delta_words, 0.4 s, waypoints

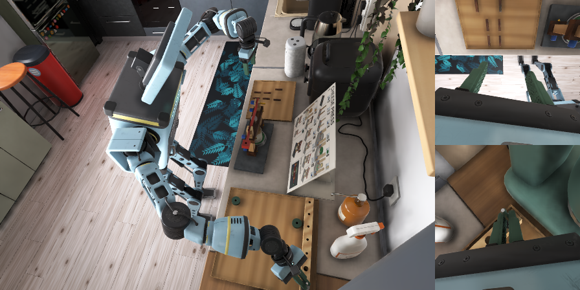R 116 1046 140, 48 70 -52, -73 -1 -68, 6. L 9 873 1057, 0 100 0, -45 0 -90, 70. Base. Camera 2028, -14 81 57, 99 17 0

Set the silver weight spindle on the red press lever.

R left 3 up 61 away 7 tipleft 1 close 6 L right 0 tipaway 0 B500500500
